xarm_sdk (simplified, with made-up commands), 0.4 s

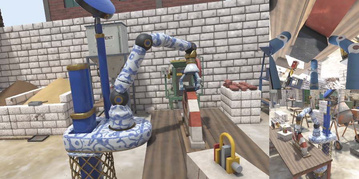R 486 134 285, -2 -30 -95, 100 -2 -1, 83, tips 0 -62 147, 37 22 147, -37 22 147. Base. Camera 310 -1025 524, -15 97 -19, 99 14 -8
arm.set_servo_cartesian([485.5, 134.4, 285.1, -179.2, 17.4, 89.2])
arm.set_gripper_position(495)
arm.move_thumb(0.0, -62.1, 146.8)
arm.move_index(37.4, 21.6, 146.9)
arm.move_middle(-37.1, 21.6, 146.6)
base.move(0.0, 0.0, 0.0)

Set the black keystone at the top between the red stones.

arm.set_servo_cartesian([467.1, 136.1, 354.1, -179.2, 17.5, 89.1])
arm.set_gripper_position(494)
arm.move_thumb(0.0, -62.8, 147.0)
arm.move_index(37.3, 21.4, 147.0)
arm.move_middle(-37.0, 21.4, 146.7)
base.move(0.0, 0.2, 0.0)
